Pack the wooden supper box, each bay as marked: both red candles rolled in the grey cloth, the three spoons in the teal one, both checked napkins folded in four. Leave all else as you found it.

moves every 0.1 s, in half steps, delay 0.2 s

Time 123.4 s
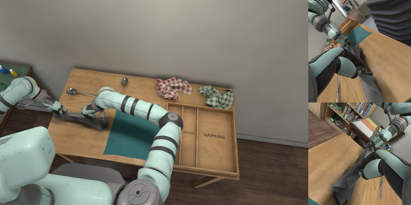C561 R433720348497599484401499513000t510544600i517534601m503548606e523670322 L394720353499599485401501513000t511459600i517455605m502452605e328680308

R509514531490500501500 L503512532490500503500
R509516529490500501500 L501514528490500503500
R508518525488500501500 L502516526490498503500
R506520523488500501500 L502520526490498503500
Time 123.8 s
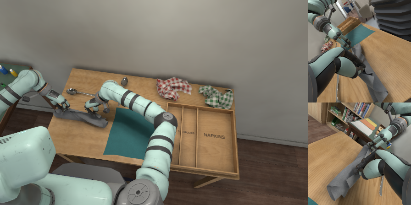C561 R434723357496597474401499512000t510544600i517534601m503548606e516672323 L395722362497597474401501513000t511458600i517455605m502452606e336680318

R506524523490502501500 L502522524490500503500
R506526521490502499500 L502524520490500503500
R507526517488500499500 L501526516490500503500
R507524511490500501500 L501526512490500503500
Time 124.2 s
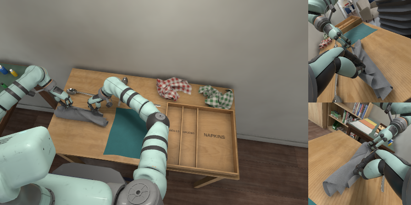C561 R435728362495594465401499513000t510545600i517534601m503548606e508675324 L396727367496594465401501513000t511458600i517455605m502452606e344681324

R506522505492500501500 L499524508492500503500
R506522503494500499500 L500522504494500503500
R504522502494500499500 L500520502496500504500
R504520500494500499500 L498520500496500502500
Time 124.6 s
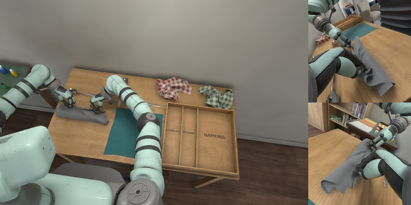C561 R435734365494591458401499513000t510545600i517534601m503548606e499676323 L396733370495591458401501513000t511458600i517455605m502452606e351682327

R504516498496500500500 L498516500496500502500
R504512496496500500500 L500512500496500504500
L500506498
hold
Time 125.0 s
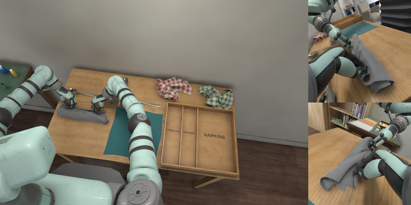C561 R435738365494589454401499513000t510545600i517534601m503548606e490676323 L396737371495589454401501513000t511458600i517455605m502452606e355682329

hold
hold
hold
hold
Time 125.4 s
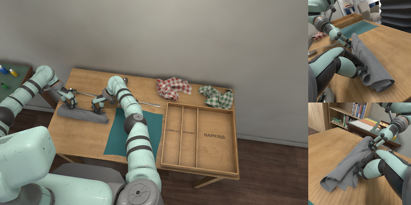C561 R435738365494588453401500513000t510545600i517534601m503548606e489676323 L396737371494588454401500513000t511458600i517455605m502452606e355682329

hold
hold
hold
hold
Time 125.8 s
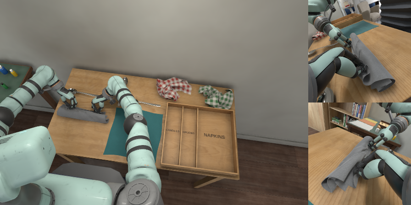C561 R435738365494588453401500513000t510545600i517534601m503548606e489676323 L396737371494589454401500513000t511458600i517455605m502452606e355682329

hold
hold
hold
hold
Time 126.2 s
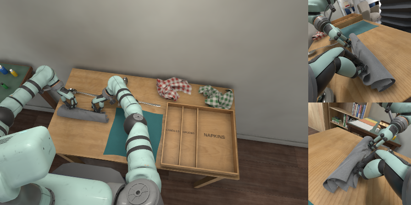C561 R435738365494588453401500513000t510545600i517534601m503548606e489676323 L396737371494589454401500513000t511458600i517455605m502452606e355682329

hold
hold
hold
hold
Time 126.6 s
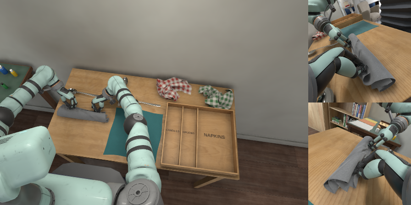C561 R435738365494588453401500513000t510545600i517534601m503548606e489676323 L396737371494589454401500513000t511458600i517455605m502452606e355682329

hold
hold
hold
hold
